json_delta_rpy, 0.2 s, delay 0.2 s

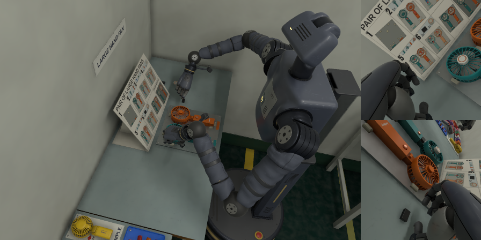R 451 -355 46, 21 1 -98, 14 99 4, 20, tips 17 22 106, 17 71 108, 7 43 74, -10 40 66, -21 39 60. L 470 43 137, 3 -2 -100, -87 50 -3, 21, tips 17 -22 107, 17 -72 108, 6 -43 74, -10 -40 66, -21 -39 60. Base. Camera 439 779 1169, 1 -64 -76, -100 -8 6

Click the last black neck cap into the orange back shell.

{"right": {"position": {"x": -0.5, "y": 0.8, "z": -20.1}}}
